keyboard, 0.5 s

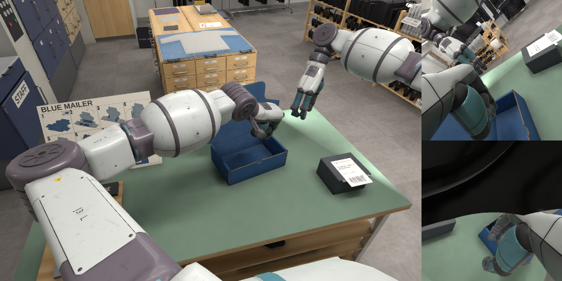R 328 534 806, 1 100 0, -68 1 -73, 40, tips 22 28 153, 30 88 155, 6 88 154. L 168 557 699, 3 96 27, -83 17 -53, 0, tips 30 -55 100, 26 -60 154, 8 -55 93. Base. Camera 1535, -2 64 77, 100 3 0

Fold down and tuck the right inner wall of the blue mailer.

R> x1 L> a90 f16 s18 k7 e7 j1
